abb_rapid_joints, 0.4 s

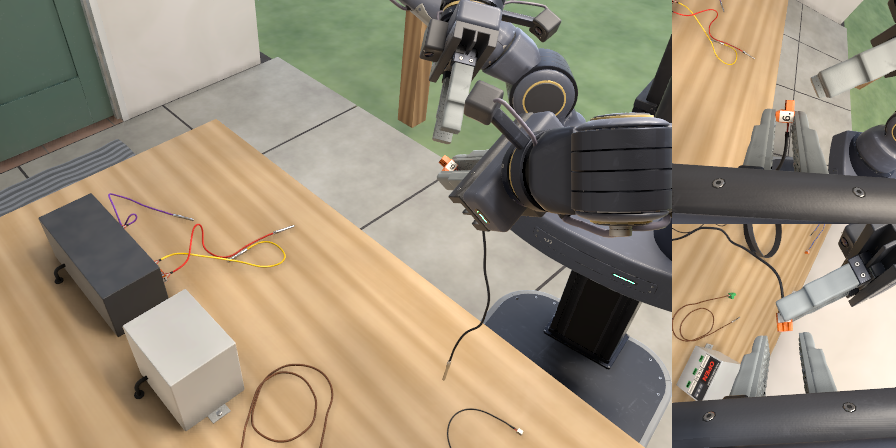R joints 57 37 114 102 106 -62 -70, 501 -135 365, 76 35 -54, 38 43 82, 25. L joints -17 57 26 26 14 100 133, 535 -98 341, -32 -74 -60, -92 9 38, 14. Torso joints 477. Camera 1014 139 767, -55 -46 -69, -64 77 0
T_ROB_R: MoveAbsJ [57.5,36.8,114.4,101.9,105.6,-62.4,-69.7], vmax, fine, tool0;
T_ROB_R: g_MoveTo 24.9;
T_ROB_L: MoveAbsJ [-16.8,56.9,26.5,26.3,13.9,99.9,133.0], vmax, fine, tool0;
T_ROB_L: g_MoveTo 13.7;
Set_torso [476.9];

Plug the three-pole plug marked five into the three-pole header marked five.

T_ROB_R: MoveAbsJ [57.5,36.8,114.4,102.0,105.6,-62.3,-69.7], vmax, fine, tool0;
T_ROB_L: MoveAbsJ [-16.6,56.6,26.5,27.0,13.9,99.5,132.9], vmax, fine, tool0;
T_ROB_L: g_MoveTo 0.0;
